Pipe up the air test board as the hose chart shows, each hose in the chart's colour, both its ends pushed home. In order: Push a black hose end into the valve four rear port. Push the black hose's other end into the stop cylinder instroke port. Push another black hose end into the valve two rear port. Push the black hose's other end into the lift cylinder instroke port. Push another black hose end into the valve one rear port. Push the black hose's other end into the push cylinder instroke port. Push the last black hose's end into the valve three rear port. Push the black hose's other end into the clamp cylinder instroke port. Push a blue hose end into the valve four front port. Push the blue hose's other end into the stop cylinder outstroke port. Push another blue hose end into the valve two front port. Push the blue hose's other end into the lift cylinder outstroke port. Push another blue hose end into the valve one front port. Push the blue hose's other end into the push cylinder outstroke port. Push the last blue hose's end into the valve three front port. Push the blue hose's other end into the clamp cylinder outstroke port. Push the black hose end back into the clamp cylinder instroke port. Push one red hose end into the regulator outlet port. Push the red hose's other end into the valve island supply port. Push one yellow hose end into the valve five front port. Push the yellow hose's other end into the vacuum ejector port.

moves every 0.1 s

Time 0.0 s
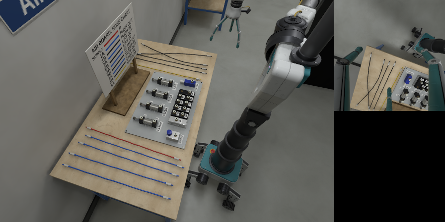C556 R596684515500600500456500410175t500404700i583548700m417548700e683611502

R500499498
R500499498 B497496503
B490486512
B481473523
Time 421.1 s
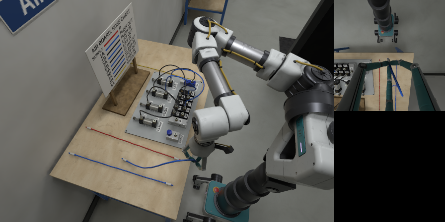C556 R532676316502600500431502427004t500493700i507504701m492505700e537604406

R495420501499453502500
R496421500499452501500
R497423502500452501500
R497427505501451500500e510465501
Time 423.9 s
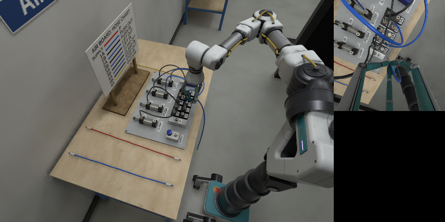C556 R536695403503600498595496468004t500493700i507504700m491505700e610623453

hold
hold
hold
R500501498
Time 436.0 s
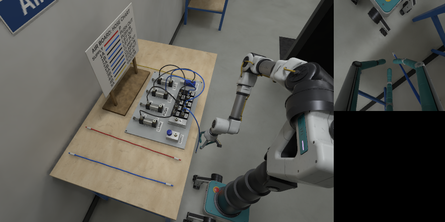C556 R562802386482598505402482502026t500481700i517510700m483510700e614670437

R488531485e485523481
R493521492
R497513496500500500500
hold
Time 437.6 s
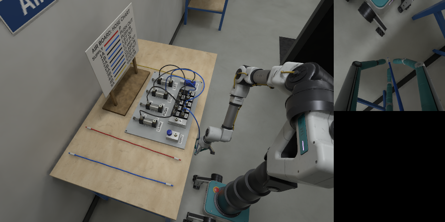C556 R555818383482598506402481503026t500481700i517510700m484510700e607680428

R495509501t500503499i496498499m504498499
R497505501t500505499i494496498m506496498
Rt500501500i498499500m501499500
R500500499t500503499i496498499m504498499
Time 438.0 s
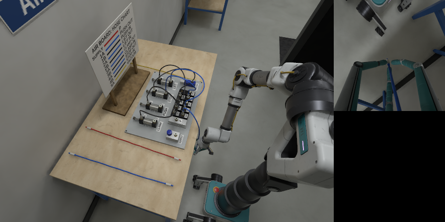C556 R554820384482598506402482503015t500485699i512507699m488507699e606681427

Rt500500501i501501501m499501501
Rt500503500i496498499m503498499
Rt500500501i500500501m500500501
Rt500504501i497498501m503498501
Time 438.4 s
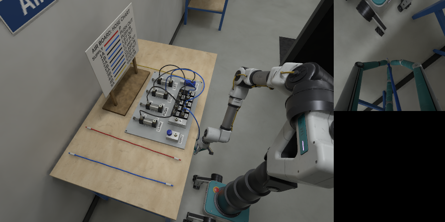C556 R554820384482598506402481503011t500487699i510506699m490506699e606681427

Rt500504500i497498501
Rt500506500i496497500m504497500
Rt500501500i495497500m505497500
Rt500502500i497498499m504498499
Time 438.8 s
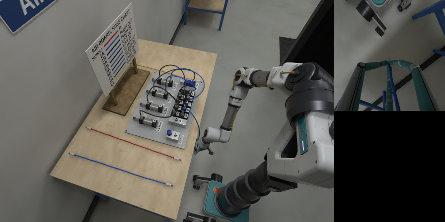C556 R554820384482598506402481503005t500490700i507503701m492505701e606681427

Rt500506498i492496497m508495497
hold
Rt500506498
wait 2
R505486499500499500500t500508497i490495496m510494496
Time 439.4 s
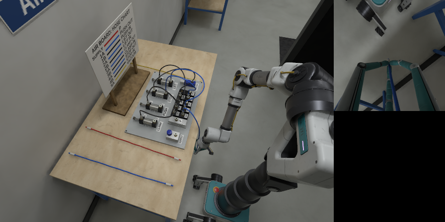C556 R554820384482598506402481503004t500491700i507503700m492504700e606681427

R511472498500498499500t500509497i489494495m511494495
R519453498500496499500e512471526
R524440497500495498500e515463531
R527429497501494498500e519457533
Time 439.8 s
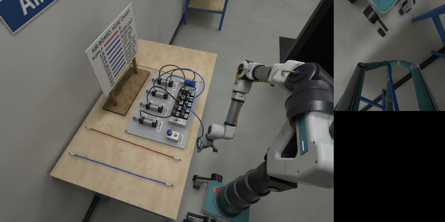C556 R558810383482598505402482500004t500492700i507503700m492505700e610673434

R529424498500493496500
R526422504499492494500
R521421512497492491500
R514422522493491487500
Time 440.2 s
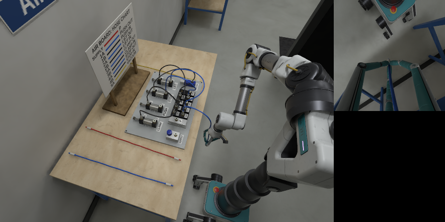C556 R568784384486599503401487492004t500492700i507503700m492505700e618657444

R509423529489491483500
R506424532487490482500
R505423532486490483500
R503423531487490486500
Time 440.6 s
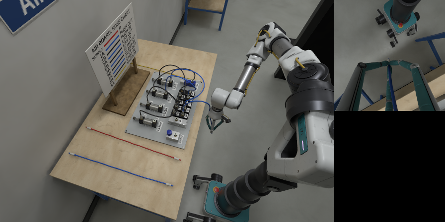C556 R573755395507599490402505480004t500492700i506503700m492505700e627634451

R499422530489489489500
R491422528492488493500
R484422526495487497500
R477423524497486500500
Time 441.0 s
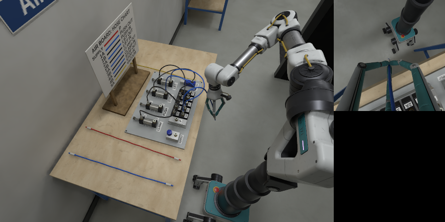C556 R571729405517597481406510466003t500492700i506503700m492505700e636622451

R473423523500485503500
R471424523502483506500
R469425523504480508500
R467428522506476510500
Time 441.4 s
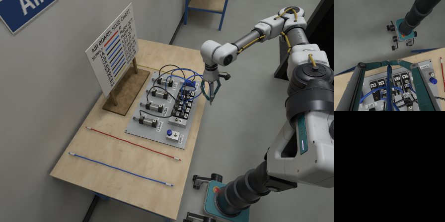C556 R561704413514598485414505449003t500492700i506503700m492505700e637618451

R464432521508472512500
R461440520508467512500
R460450518507463510500
R457464514504459507500
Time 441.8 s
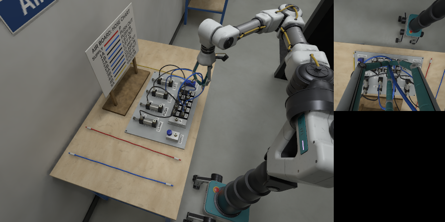C556 R548683422503600497438500421003t500492700i506503700m492505700e632616452

R455477511502456505500
R454487509501454502500
R454492507501452502500
R453494505501452501500
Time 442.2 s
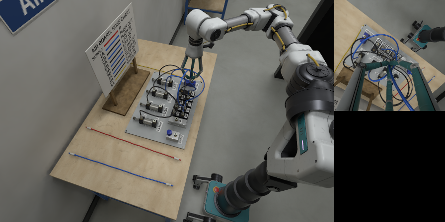C556 R532677426500600499487499401003t500492700i506503700m492505700e618617453

R453496503501451501500
R450497498501451501500
R448500492501451501500
R446504485501452501500e451485491
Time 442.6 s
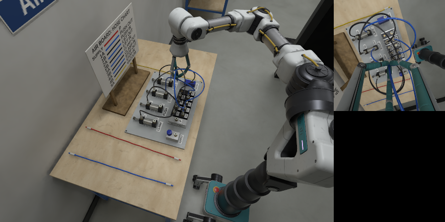C556 R515676427500600499543499410003t500492700i506503700m492505700e601619452

R447510481500455500500e452485488
R455519482501462501500e459491488
R466530485500471501500
R479538491500482501500
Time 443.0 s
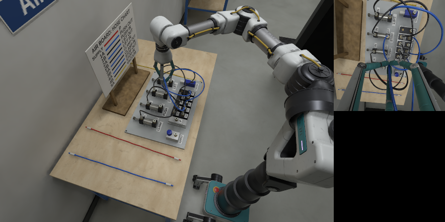C556 R498683421501600500580499440003t500492700i506503700m491505700e585616447

R489538496500491501500t500507498i491495497m510494496
R496531499t500506498i492496497m509495497
R499519499
R500509499
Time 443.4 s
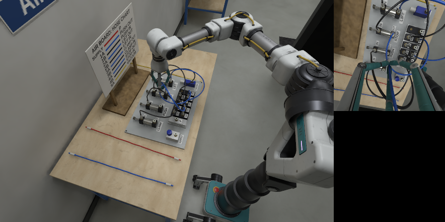C556 R495694420501600500584499446003t500492700i506503700m491505700e583621446

hold
hold
hold
hold
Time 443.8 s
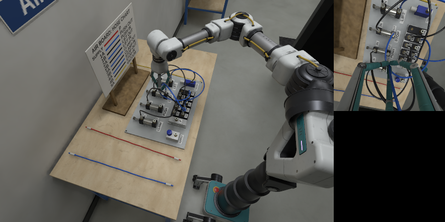C556 R495695421500600500584500446004t500492700i506503700m491505700e583621446

hold
hold
R501498497
hold
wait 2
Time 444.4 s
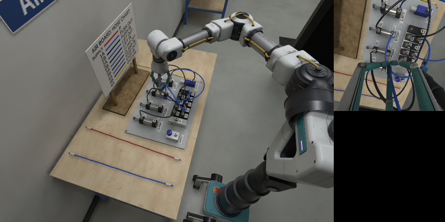C556 R495695420500600500584500446004t500492700i506503700m491505700e583621446

hold
R500510498
R499523497
R499537496
R498543496
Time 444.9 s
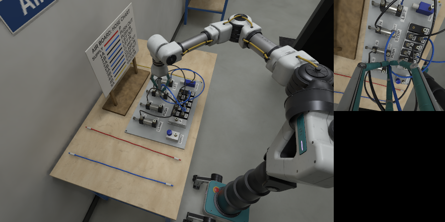C556 R494701420500600500584500446003t500492700i506503700m491505700e582624446

R499542496
R499535497e497512497
R500523497
R500513498
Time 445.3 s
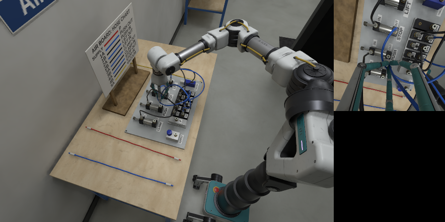C556 R494714419501600500584499446003t500492700i506503700m491505700e581629445

R500505498
hold
R501500499
hold
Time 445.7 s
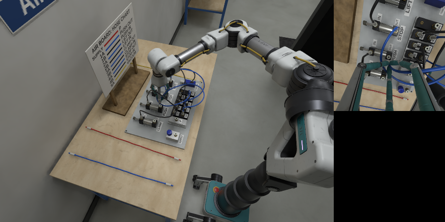C556 R494716419500600500584500446004t500492700i506503700m491505700e581629445

hold
hold
hold
hold
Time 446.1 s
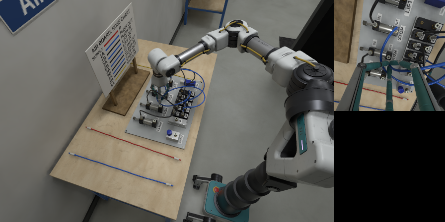C556 R494716419500600500584500446004t500492700i506503700m491505700e581629445

hold
R504504503
R506510506
R506513505
R503510501
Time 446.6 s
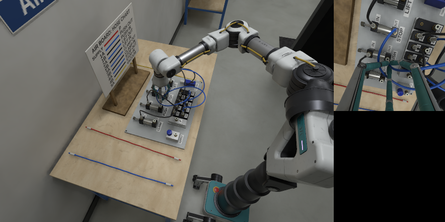C556 R495718420500600500584500446004t500492700i506503700m491505700e582630445

R501507498
R500505496
R501504496
R501504497
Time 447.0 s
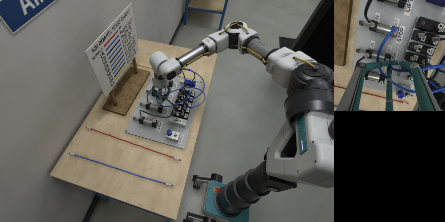C556 R495721420500600500584500446004t500492700i506503700m491505700e582631445

R501503497
R500503498
R498503499m510494496
R496503500t500507497i490495496m511494495
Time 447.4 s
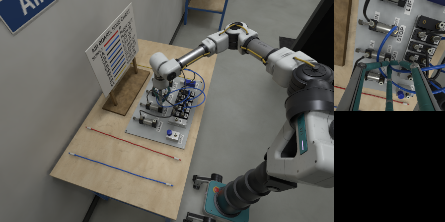C556 R495722420500600500584500446003t500493700i506503700m491505700e582632444

R495502500t500508497i489494496m512493495
R495503500
R497504500t500507498
R499505500
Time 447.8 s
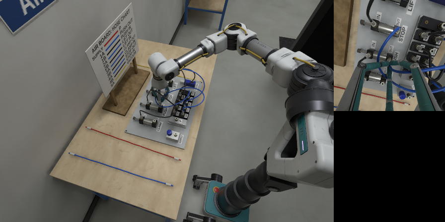C556 R493723420500600500584500446003t500493699i506503700m492505700e580632444

R500505499
hold
hold
R500506499t500513495i481490492m520488492
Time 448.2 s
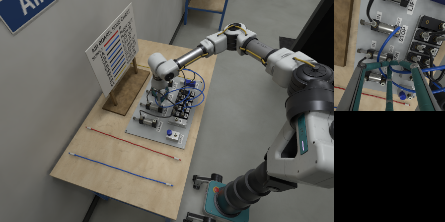C556 R493723420500600500584500446003t500493699i506503700m492505700e580633444

R500509499t500522490i471484484m530482484
R500511499t500527487i465481480m536479480
R500514499500499500500
R500516499
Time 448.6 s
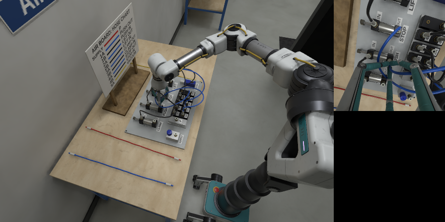C556 R493724420500600500584500446001t500494698i505502699m492506699e580633443

R500517499
hold
hold
hold
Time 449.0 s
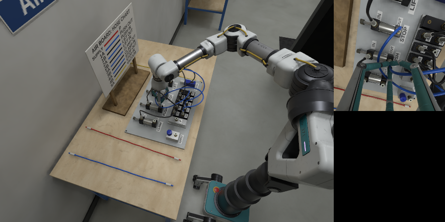C556 R493725421499600500585500447001t500495698i505502698m492506699e580634443

R501509498t500522490i470483484m532480484
R501505498t500509496i485492493m517488493
R500502498t500494500i503503499m499499499
R500500499t500489501i510507501m493503501
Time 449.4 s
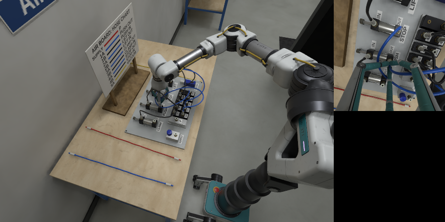C556 R493725420500600499585500447003t500493698i506502698m492506698e580634443

R501498499t500488502i511508502m492504501
R501493499t500490502i509507502m492504502
R501484500t500494501i502502500m494503501
R499473502i499499500
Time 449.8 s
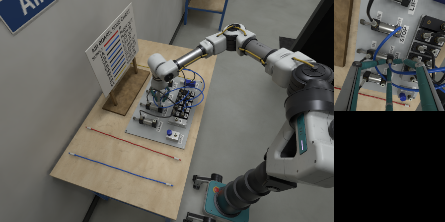C556 R493724421500600500585500447026t500480700i517510700m484509700e580633444

R498460506t500500499i497498499m501500500
R497447508t500510497i489493496m512494496e501478504
R497437510t500519494i480488491m523487491e500472504
R496429509t500519493i478487490m524486489
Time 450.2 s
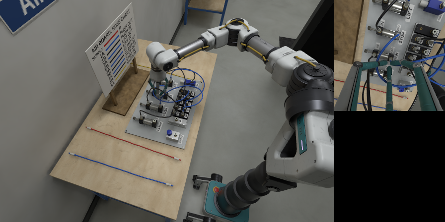C556 R492711423500600500585500447009t500487697i508505697m491505697e581626445

R497425506500501500500t500505498i492496496m509495496
R498425502500502500500t500497502i501502502m499502502
R498431493500506500500t500491504i509506504m491506504
R498441482500512499500i509507504m490507504
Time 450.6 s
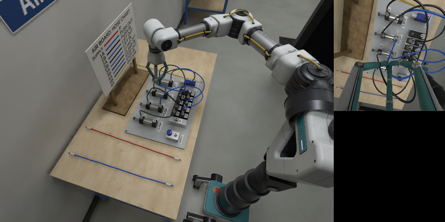C556 R491684426499600500583500444005t500489698i508504697m494504697e581617445

R494458468500522499500t500495502m490505503
R492476457500532499500m497502501e480488490
R490490449500540499500
R489497444500544500500m501499500
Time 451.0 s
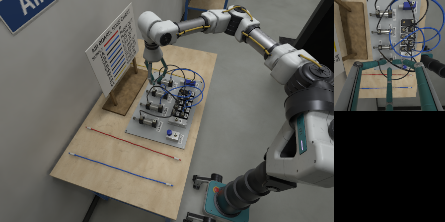C556 R488673413500600500561500421020t500484700i514508699m485509700e574612442

R489502441500547500500
R489503440500548500500
R488503440500548500500e470498480
R488503440500548500500
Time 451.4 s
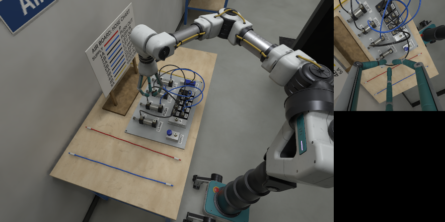C556 R484674393500600500510500400019t500484700i514508699m486508700e564612436

R488503440500548500500
R488503440499548500500
R488504440499548500500
R488504440500548500500e471498471
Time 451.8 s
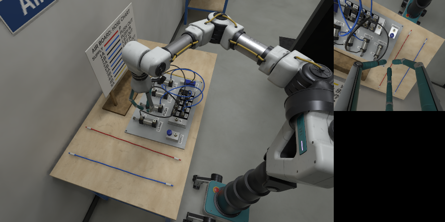C556 R479675373500600500455500411019t500484700i514508699m486508700e553612427

R489504440500548500500
R489504441500548500500
R489507442500546500500
R489513445500544498500
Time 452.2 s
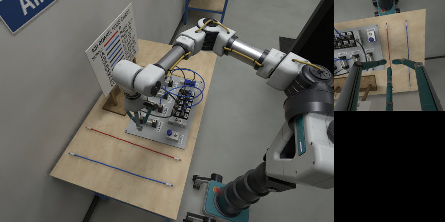C556 R475677354501600500414501448019t500484700i514508699m486508700e542611415

R490525449501540495500
R491537455501535493500
R492549460500530490500
R492557465500527488500e481530458
